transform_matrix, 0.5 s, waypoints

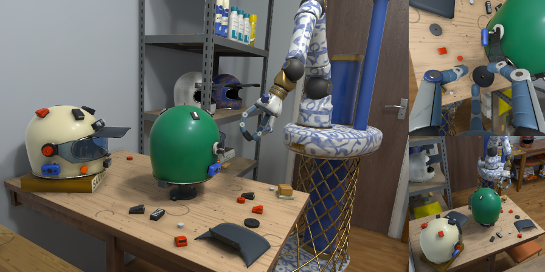R 514 31 240, 42 -24 -87, -20 -96 17, 43, tips 0 -27 145, 29 13 146, -27 13 146. Base. Camera 1253 650 429, -63 -74 -21, -77 64 5
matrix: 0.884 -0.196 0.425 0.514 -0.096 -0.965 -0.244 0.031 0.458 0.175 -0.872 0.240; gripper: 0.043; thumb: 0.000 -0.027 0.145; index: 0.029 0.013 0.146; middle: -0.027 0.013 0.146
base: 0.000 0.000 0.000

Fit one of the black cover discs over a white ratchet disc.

matrix: 0.570 -0.459 0.682 0.564 -0.005 -0.832 -0.555 0.050 0.822 0.313 -0.476 0.253; gripper: 0.028; thumb: 0.000 -0.027 0.146; index: 0.021 0.012 0.145; middle: -0.020 0.012 0.145
